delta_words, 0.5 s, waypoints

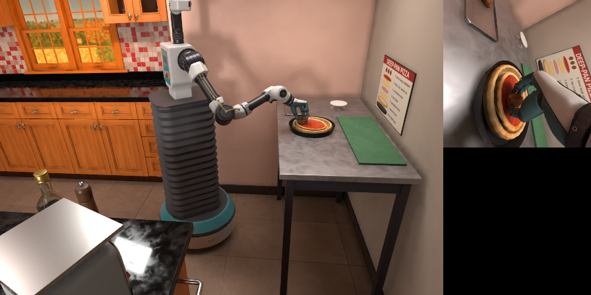R 422 678 1615, 38 89 -25, 74 -13 66, 32, tips 14 21 124, 24 66 125, 6 69 126, -10 43 56, -22 42 51. Base. Camera 740, -2 46 89, 100 5 0

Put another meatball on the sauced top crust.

R left 1 up 30 away 3 open 25t501490500i500517500m500514500r500498508l501498505 B500500500
